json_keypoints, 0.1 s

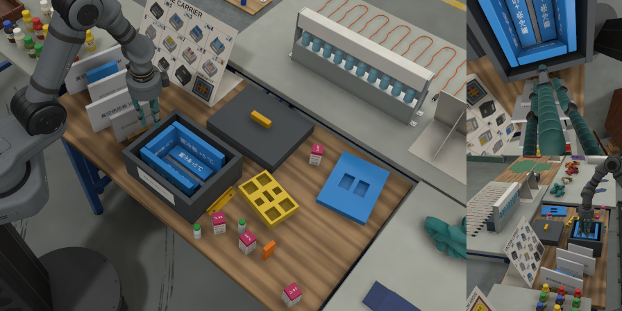R 477 189 169, 0 1 -100, -52 -85 -1, 35. Base. Camera 376 -831 1345, 21 55 -81, 94 -33 2
{"arm": {"points": [477.0, 187.7, 289.4, 491.4, 212.1, 169.6, 462.8, 165.0, 169.3]}, "base": [0.0, 0.0, 0.000]}

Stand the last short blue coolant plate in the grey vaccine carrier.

{"arm": {"points": [461.2, 238.4, 290.4, 476.3, 261.7, 170.4, 446.0, 215.7, 170.3]}, "base": [0.1, -0.1, 0.000]}
